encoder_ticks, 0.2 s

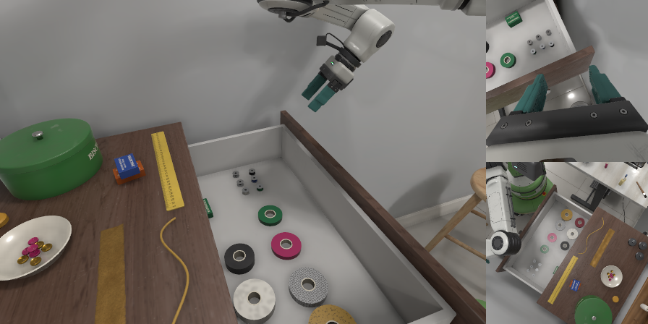R joints -5 92 110 115 -58 -104 38, 702 -202 200, 56 33 -76, 51 -86 0, 71. Torso joints 436. Camera 494 547 551, 42 -69 -59, -88 -47 -7
1989,3096,3299,3356,1383,870,2476,71,436

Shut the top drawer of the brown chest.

2040,3075,3383,3307,1403,941,2432,71,443
